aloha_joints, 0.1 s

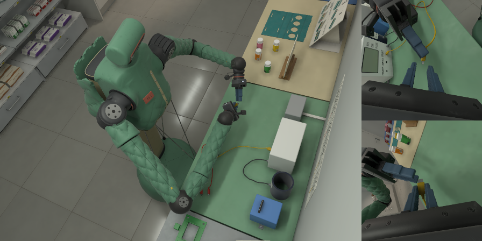R joints 57 22 -85 117 -114 39 47, 502 267 89, -11 84 -53, 61 -36 -71, 16. L joints -17 45 12 134 -97 72 -106, 508 312 99, 31 -71 -63, -61 37 -71, 26. Torso joints 743. Base. Camera 967 -737 1649, -38 41 -83, 87 47 -16
[-0.291, 0.784, 0.204, 2.347, -1.691, 1.259, -1.853, 0.24, 0.988, 0.383, -1.478, 2.044, -1.985, 0.676, 0.821, 0.14, 0.743, 0.000, 0.000, 0.000]

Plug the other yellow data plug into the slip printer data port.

[-0.339, 0.807, 0.313, 2.350, -1.608, 1.289, -1.879, 0.56, 0.987, 0.386, -1.478, 2.046, -1.994, 0.677, 0.825, 0.00, 0.744, 0.000, 0.000, 0.000]
